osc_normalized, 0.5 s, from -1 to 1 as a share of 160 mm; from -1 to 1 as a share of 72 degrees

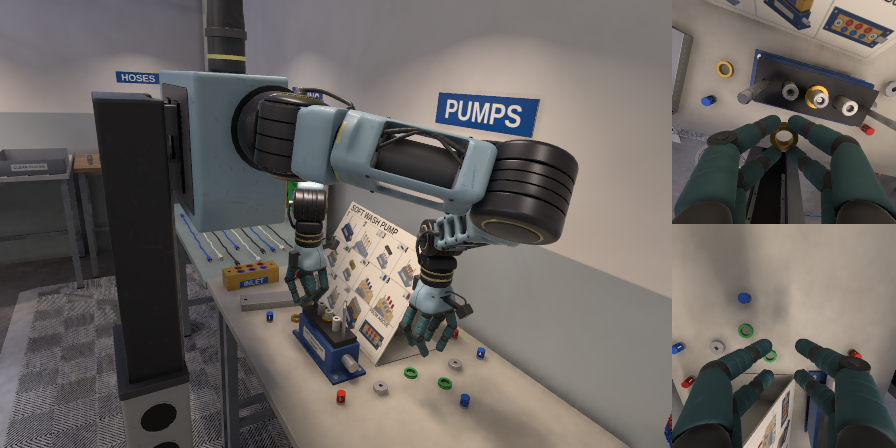R 372 -219 936, 0 0 -100, -100 0 0, 22, tips 19 -19 131, 19 19 131, -19 19 131, -19 -19 131. L 227 28 943, 0 1 -100, 25 -97 -1, 6, tips 19 12 130, 19 -11 131, -19 -10 131, -19 10 131. Base. Camera -144 -723 1410, 48 82 -32, 87 -49 5

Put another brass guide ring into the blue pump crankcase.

[0.000, -0.004, -0.001, 0.000, 0.000, 0.000, 0.60, 0.000, 0.000, 0.000, 0.000, 0.000, 0.000, 0.000, 0.000, 0.000, 0.000, 0.000, 0.000, 0.208, -0.315, -0.038, -0.003, 0.000, -0.145, 0.93, 0.000, 0.000, 0.000, 0.000, 0.000, 0.000, 0.000, 0.000, 0.000, 0.000, 0.000, 0.000, 0.000, 0.000, 0.000]
